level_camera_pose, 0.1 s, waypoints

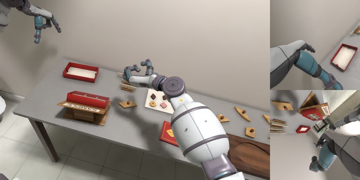R 75 487 626, -20 -7 98, -88 46 -14, 25, tips 24 27 133, 25 90 135, 9 54 93. L -417 546 883, 0 100 0, -53 0 -85, 106, tips 69 40 133, 33 -129 154, 8 -44 91. Base. Camera 802, 11 72 68, 99 -14 0
R519622406480493598412546486025t500500500i500500500m500500500 L396637471500600500447500415106t500500500i500500500m500500500 B500500500

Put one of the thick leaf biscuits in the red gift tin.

R525623409494500600403524494025t500500501m500499501 L396637471500600500447500415105
